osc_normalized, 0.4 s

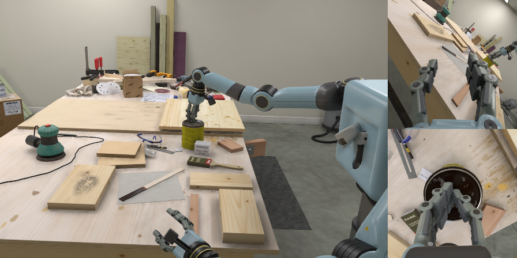R 626 -597 138, 16 -11 -98, -60 -80 0, 0. L 673 254 130, 57 -82 -2, -62 -45 65, 50. Camera 605 1017 660, 1 -94 -33, -100 -2 3

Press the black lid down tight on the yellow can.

[-0.004, -0.001, 0.065, 0.000, 0.000, 0.000, 0.98, 0.000, 0.000, 0.000, 0.000, 0.000, 0.000, 0.04]
